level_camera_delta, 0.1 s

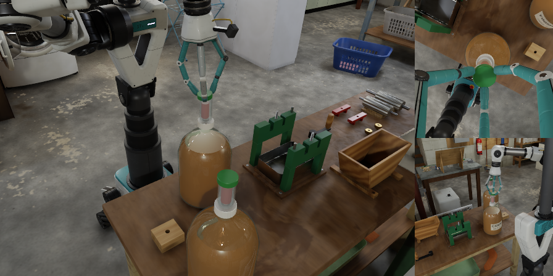R 1 392 736, 9 100 5, -84 10 -53, 33, tips 0 -23 198, 21 12 199, -18 12 198. Camera 750, 1 59 81, 100 -2 0

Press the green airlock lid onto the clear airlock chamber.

R503504502499492500485t500521494i469481487m529484488
